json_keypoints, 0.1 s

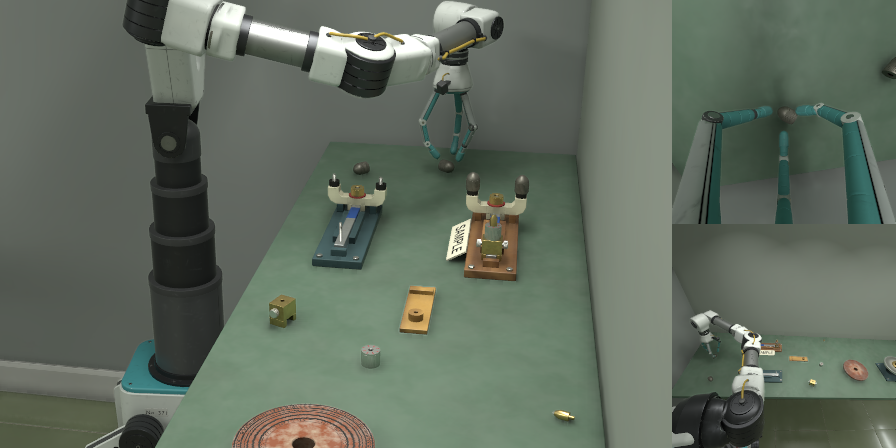R 582 116 46, 0 0 -100, -67 74 0, 42, tips 0 -27 199, 24 14 199, -24 13 199. Base. Camera 481 -2004 795, -6 91 -40, 100 7 -1
{"arm": {"points": [582.4, 116.1, 166.1, 602.7, 93.0, 46.0, 561.5, 139.0, 46.1], "thumb": [0.0, -27.1, 199.4], "index": [23.8, 13.6, 199.3], "middle": [-23.8, 13.4, 199.5]}, "base": [0.0, 0.0, 0.000]}

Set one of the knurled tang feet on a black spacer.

{"arm": {"points": [581.8, 115.2, 146.0, 602.8, 91.8, 26.2, 561.9, 138.3, 25.9], "thumb": [0.0, -27.0, 199.3], "index": [23.7, 14.1, 199.3], "middle": [-23.9, 13.4, 199.4]}}
